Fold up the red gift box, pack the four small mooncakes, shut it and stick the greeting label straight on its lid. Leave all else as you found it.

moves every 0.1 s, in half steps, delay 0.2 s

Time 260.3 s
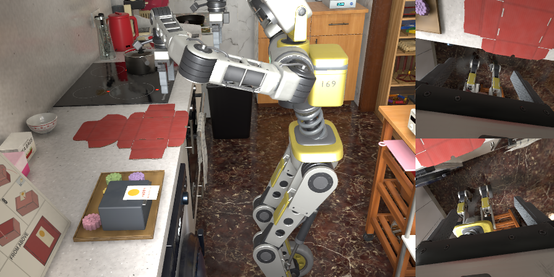C528 R503604620500600500509500600110e538562682 L461618560500600500509500600110e489580496

L501584460500492500500e498568456
L505584460500492500500e504564454
L509562471500494500500e507544464
L505530486e503524484
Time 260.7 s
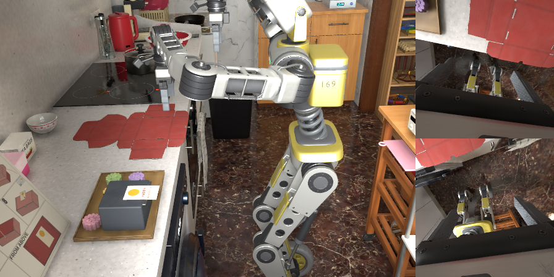C528 R503604620500600500509500600110e538562682 L461633553500600500504500600110e488589489

L502508496500498500500
hold
hold
hold
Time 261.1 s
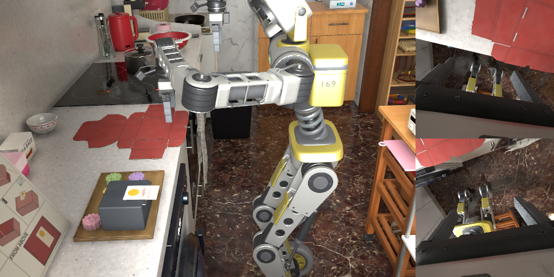C528 R503604620500600500509500600110e538562682 L461639550500600500502500600110e489595485

R498500500
R486500499500498502500
R468500495500498504500
R449502490501496508500e467508487
R427504486501496510500e451516482
R411508484499494512500e444520477
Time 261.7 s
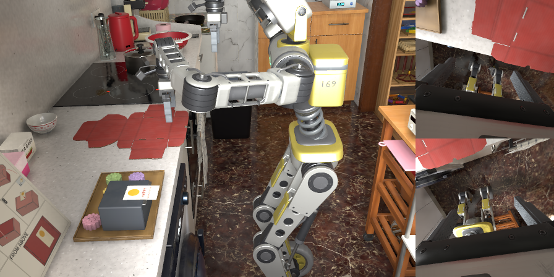C528 R498604619498600500508500600110e534562680 L462639550500600500502500600110e489595485

R399516481499494514500e438526473
R389524480501494514500e432536468
R383532478501494514500e429548466
R383542478499496514500e431556464
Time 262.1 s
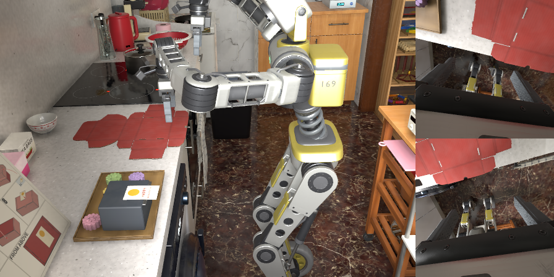C528 R481606616490600500504501600110e524566676 L461639550500600500502500600110e489595485

R389554480501498512500e437564462
R399562483501498510500e443572463
R411568486e451572464
R425572489502500504500e461566465
